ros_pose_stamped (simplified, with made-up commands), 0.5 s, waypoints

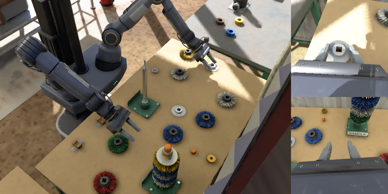R 553 -233 859, 78 15 -60, 19 -98 0, 44. L 585 479 741, 81 5 -58, 6 -100 0, 55. Base. Camera 971 -731 1894, -37 52 -77, 81 59 0
right_pose: {position: {x: 0.5532, y: -0.2331, z: 0.8586}, orientation: {x: -0.891, y: -0.086, z: -0.443, w: 0.042}}
right_gripper: {position: 0.0438}
left_pose: {position: {x: 0.5847, y: 0.4795, z: 0.7412}, orientation: {x: -0.888, y: -0.027, z: -0.459, w: 0.015}}
left_gripper: {position: 0.0554}
base: {forward: 0.0000, left: 0.0000, turn_left: 0.000}

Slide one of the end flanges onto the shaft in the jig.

right_pose: {position: {x: 0.5530, y: -0.2332, z: 0.8586}, orientation: {x: -0.891, y: -0.085, z: -0.444, w: 0.042}}
left_pose: {position: {x: 0.5840, y: 0.4802, z: 0.7405}, orientation: {x: -0.888, y: -0.027, z: -0.459, w: 0.015}}
left_gripper: {position: 0.0254}
base: {forward: 0.0002, left: -0.0001, turn_left: 0.001}
